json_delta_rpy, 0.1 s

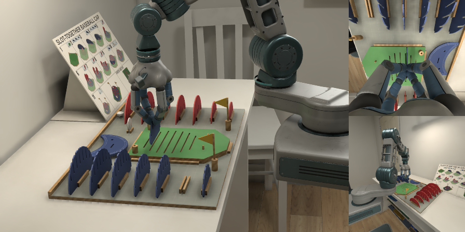R 485 149 876, 0 -4 -100, 84 -55 2, 5, tips 0 -12 156, 12 0 156, 0 12 156, -12 0 156. Base. Camera -162 1407 1426, 39 -84 -36, -91 -41 -5

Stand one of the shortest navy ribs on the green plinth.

{"arm": {"position": {"x": 10.8, "y": -11.6, "z": -4.5}, "rotation": {"roll": -0.4, "pitch": 0.2, "yaw": 0.1}, "grip": 0.00}}
